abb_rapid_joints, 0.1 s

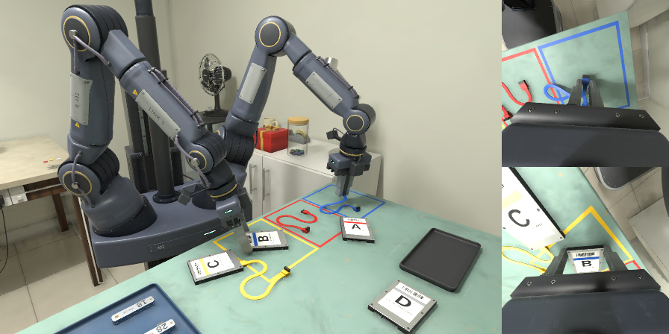R joints -54 36 -15 116 5 24 -30, 353 80 867, 14 31 -94, -91 42 0, 69. L joints -11 16 -48 108 -14 57 -36, 318 427 885, -17 3 -99, 16 99 0, 13. Torso joints 446. Camera 882 -207 1262, -81 47 -35, 50 86 -1
T_ROB_R: MoveAbsJ [-53.5,36.2,-15.4,116.0,5.1,24.0,-29.7], vmax, fine, tool0;
T_ROB_R: g_MoveTo 69.2;
T_ROB_L: MoveAbsJ [-10.9,15.9,-47.9,108.2,-13.8,57.3,-35.7], vmax, fine, tool0;
T_ROB_L: g_MoveTo 12.8;
Set_torso [446.0];

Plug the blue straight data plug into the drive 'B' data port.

T_ROB_R: MoveAbsJ [-53.5,36.3,-15.3,116.1,5.1,23.9,-29.6], vmax, fine, tool0;
T_ROB_R: g_MoveTo 59.6;
T_ROB_L: MoveAbsJ [-11.0,15.8,-47.9,108.3,-13.8,57.3,-35.4], vmax, fine, tool0;
T_ROB_L: g_MoveTo 0.1;
